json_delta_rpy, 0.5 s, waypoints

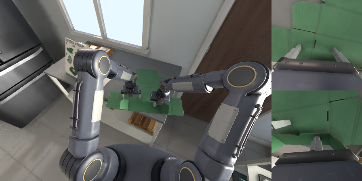R 455 -66 43, 2 18 -98, -1 -98 -18, 0. L 509 110 15, 1 0 -100, 14 -99 0, 110. Base. Head 8 52. Camera 46 10 706, 61 9 -79, 14 -99 0

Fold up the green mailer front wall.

{"right": {"position": {"x": -2.3, "y": 0.2, "z": -9.0}, "rotation": {"roll": -0.3, "pitch": 0.8, "yaw": 0.0}}, "left": {"position": {"x": -5.0, "y": 1.3, "z": -8.6}, "rotation": {"roll": 0.0, "pitch": 0.7, "yaw": -0.5}}, "base": {"forward": 0.1, "left": -0.1, "turn_left": 0.0}, "head": {"pan": -0.1, "tilt": -0.1}}
